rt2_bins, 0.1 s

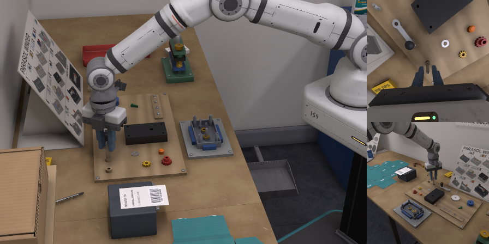R 664 -340 54, -1 0 -100, -52 85 0, 21. Base. Camera 1316 889 1020, -50 -67 -54, -80 60 0

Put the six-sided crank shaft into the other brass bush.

0 128 128 128 128 128 128 207 128 128 128
